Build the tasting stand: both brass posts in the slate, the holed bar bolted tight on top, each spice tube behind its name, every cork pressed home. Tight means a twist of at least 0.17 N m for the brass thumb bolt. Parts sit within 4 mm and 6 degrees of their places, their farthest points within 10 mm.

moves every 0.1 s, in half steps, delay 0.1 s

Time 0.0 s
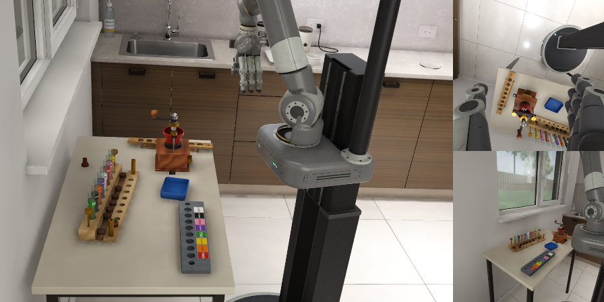C527 R532679752500600500532500405152t500408676i530590678m500590678r470590678e536569662

hold
B495500500
B483500500
B471500500
B468500500
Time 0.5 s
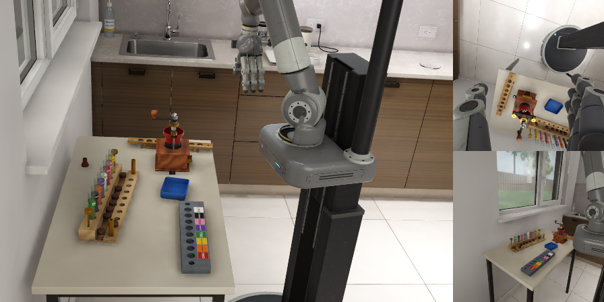C527 R536679753501600500533500405152t500408676i530590678m500590678r470590678e538569663

B476500500
hold
hold
hold
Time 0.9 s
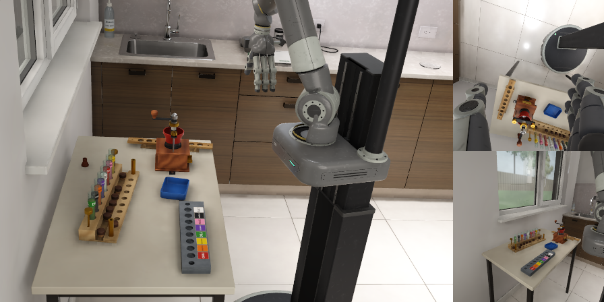C527 R545679756500600500532500405152t500408676i530590678m500590678r470590678e548569666

hold
hold
hold
hold
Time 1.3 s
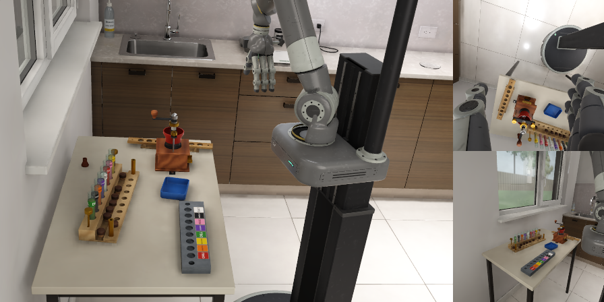C527 R544679756500600500532500405152t500408676i530590678m500590678r470590678e548569666

hold
hold
Ri500502499r500502499
Ri500509496r500509496
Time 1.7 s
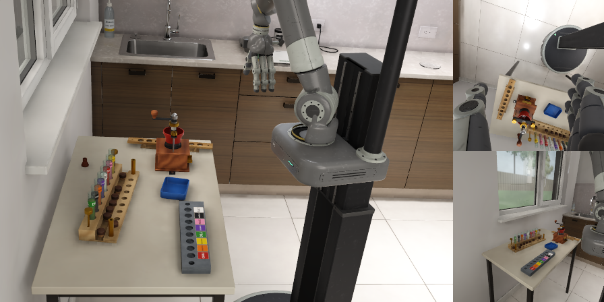C527 R544679756500600500532500405152t500408676i530590678m500590678r470590678e548569666

Ri500517491r500517491
Ri500522488r500522488
Ri500519488r500519488
Ri500516489r500516489
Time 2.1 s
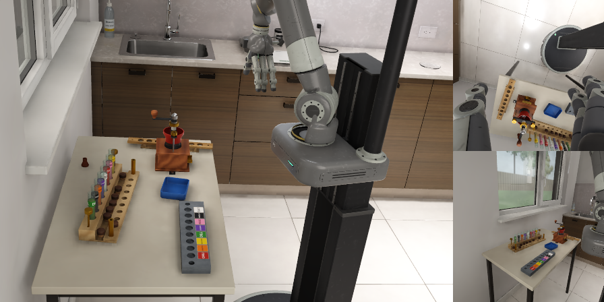C527 R544679756500600500532500405152t500407676i530613666m500590678r470613666e548569666

Ri500512491r500512491
hold
hold
R495480497t500507500m500494500
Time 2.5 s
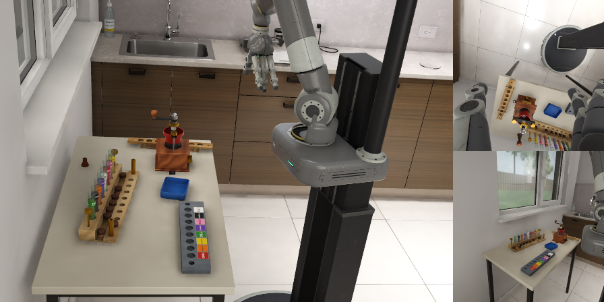C527 R544679756500600500532500405152t500407676i530623658m500590678r470623658e548569666

R482462491500498500500t500512500m500488500
R454462476500492500500t500511500m500489500
R429474463500480500500t500509499m500490499
R423488461499462498500t500507499m500490499
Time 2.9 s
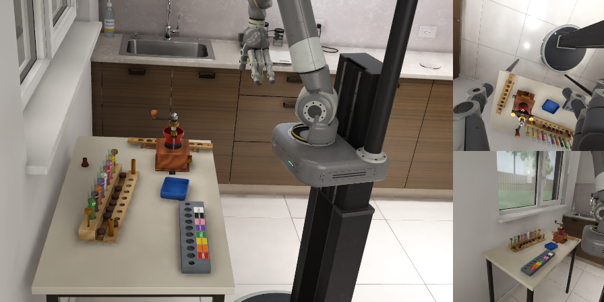C527 R537672752500600500537500407135t500419676i530623659m500578679r470623659e550567662

R429498465499444498500t500507500m500489500
R437502469497436500500t500507500m500488500
R442502471497436500500t500507500m500488500
R444502471499436498500t500508500m500488500
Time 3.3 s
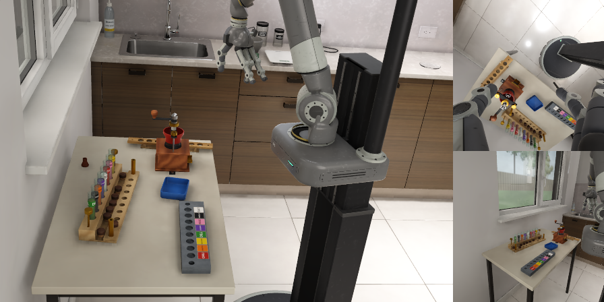C527 R522672745501600499572499431113t500427676i530623659m500563678r470623659e551566659

R444502471500436500500t500508499m500488500
R446500473498436501500t500508499m500488500
R446500473499436498500t500509500m500488500
R443502472499436498500t500509500m500488500
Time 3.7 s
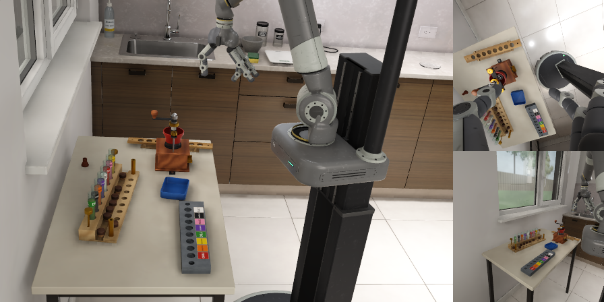C527 R510672739502600500597498474089t500436676i530623659m500549678r470623659e551566658

R443502469500436500500t500510500m500488500
R444500471500436500500t500510500m500488500
R444500471500436500500t500510500m500488500
R444502471500436500500t500512500m500488500
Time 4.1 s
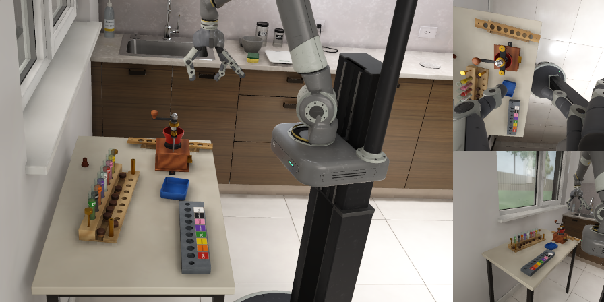C527 R497672732503600501597496524064t500447676i530623659m500534678r470623659e548567657

R444502471500436500500t500512500m500495500
R444500471500436500500t500512500m500495500
R444502471502436499500t500512500
R444502471502436499500t500512500m500498500
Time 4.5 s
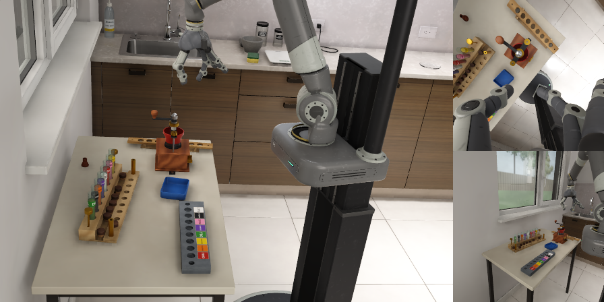C527 R484672726503600503573496568042t500461676i530623659m500525678r470623659e545568657

R444502471500436500500t500505500m500499500
R446500473500436500500t500508498i500500499m500487496r500500499
R446500473501436502500t500503500i500502498m500499500r500502498
R439502468501438502500t500505500m500503501
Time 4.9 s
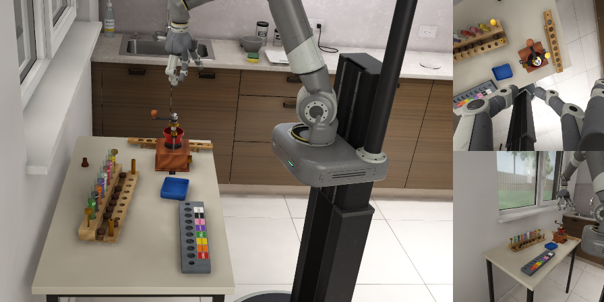C527 R472673720502600505531494595025t500470675i530621660m500518676r470621660e542570657

R434502464501442502500t500507499i500503497m500494498r500503497
R421502459500458500500t500502500i500504496m500503500r500504496
R412504457500478500500m500504501
R418516459500492500500i500503497r500503497
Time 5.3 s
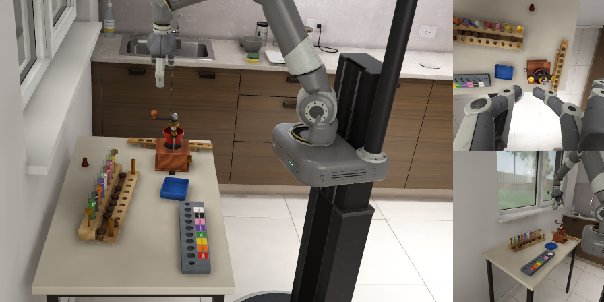C527 R456673712500600506494494600022t500475675i530621661m500519677r470621660e536573656

R432530463e457528502
R451558473
R466586484500500503500i500503497r500503497
R475604489
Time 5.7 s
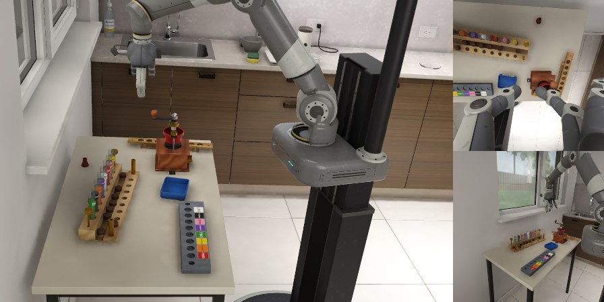C527 R442683705501600506492494600027t500474675i530619662m500524678r470619662e525580657

R484606493i500503497r500503497
R491604495i500503497r500503497
R495606497i500503497r500507494
R496606498i500503497
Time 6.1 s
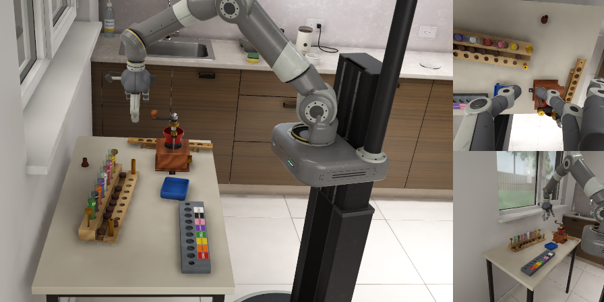C527 R438706703500600506492494600027t500474675i530617664m500524678r470617663e515588658

R497606497i500504496r500507493
R499604498r500503497
R500596500i500506495r500502498
R501574502r500503498
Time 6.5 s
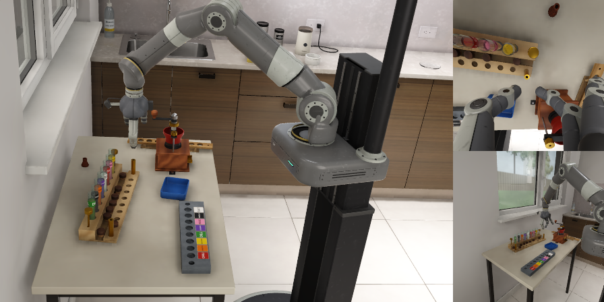C527 R437730703500600506492494600027t500474675i530615665m500524678r470622659e506599660

R503548500r500504496
R503522500i500505496r500502498
Ri500505496
Ri500505496
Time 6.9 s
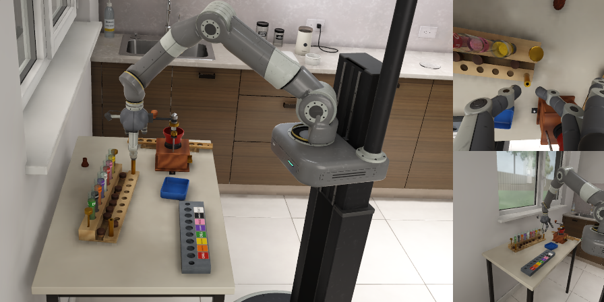C527 R438739703500600506492494600027t500474675i530620662m500524678r470625657e503605661

Ri500504496
R500502500
R496514498
R493528498
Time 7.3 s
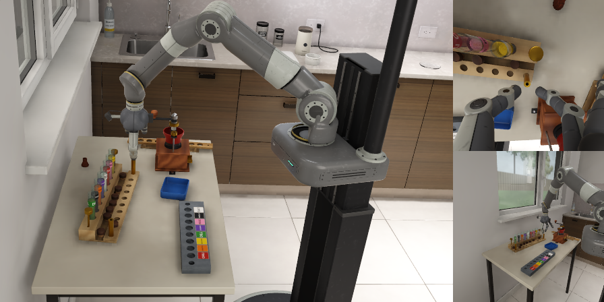C527 R438739703499600506492494600027t500474675i530624658m500524678r470625657e503605661

R496536498
R498536501t500503500m500496500
R498528501t500511500m500490500
R502522499t500503499i500499501m500494498r500498502
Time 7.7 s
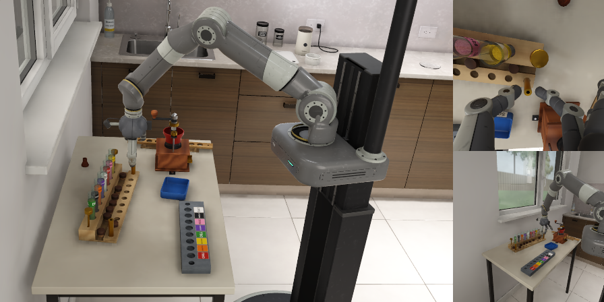C527 R437747703500600506492494600023t500475675i530624657m500522678r470625657e500610662

Rt500501501i500501500m500497500r500499500
Rt500504500
R501500502t500504501m500502501r500501499
Rt500505500m500501500
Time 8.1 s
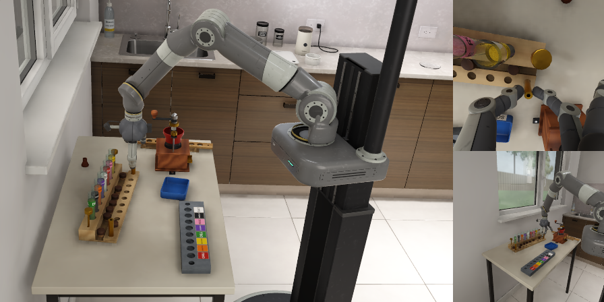C527 R437749702500600506492494600014t500480676i530625657m500518678r470623657e499611662

Rt500503499i500499500m500493498r500499501
Rt500507497i500497503m500483494r500494505
R500498500t500511495i500494505m500476490r500493506
R499482498t500512494i500493506m500479490r500492506
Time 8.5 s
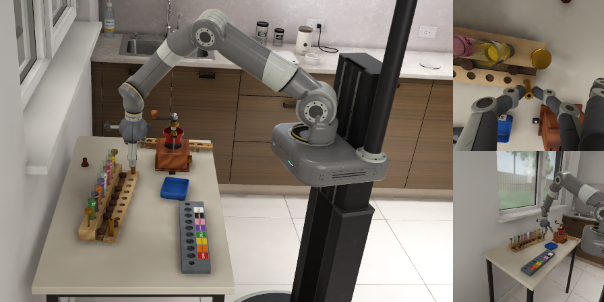C527 R437749703500600506492494600010t500482676i530620661m500515678r470621660e499612662

R499464493t500514494i500492506m500479491r500492506
R506452469501502502500i500493505r500492506
R509450443500504500500i500495503r500492505
R513458419502506499500i500499501r500492505
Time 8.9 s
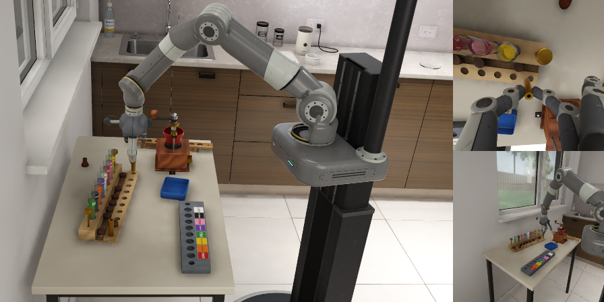C527 R438741698499600506493494600009t500482675i530608670m500515678r470612667e501606660

R515474406502508499500r500492505
R517486399499510498500i500503498r500492505e518472443
R516492398499512498500r500492504e515480446
R516496398500512500500r500493504
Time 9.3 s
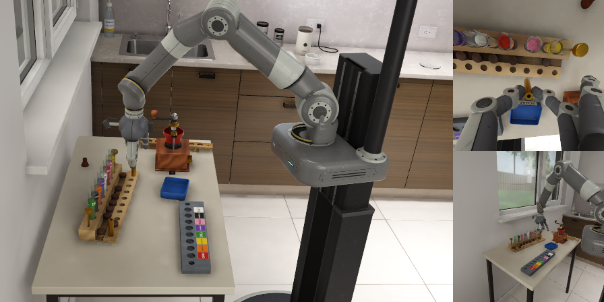C527 R441736674500600506502494600009t500482675i530606672m500515678r470600674e507597644

R516500398500512500500r500494503
R522502398499512498500
R524502401499512498500
R527502402500512500500
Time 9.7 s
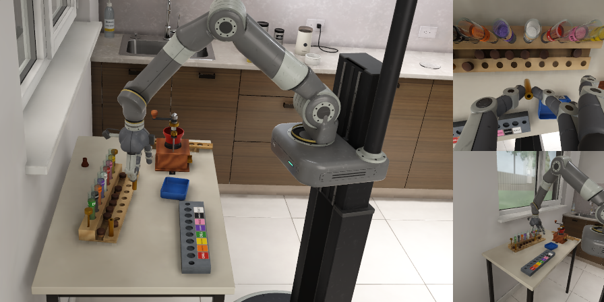C527 R445736655500600506510494599009t500482675i530605672m500515678r470595676e509595633

R533502402500514500500
R538502403499514498500
R541500406499512498500
R546500409500512500500
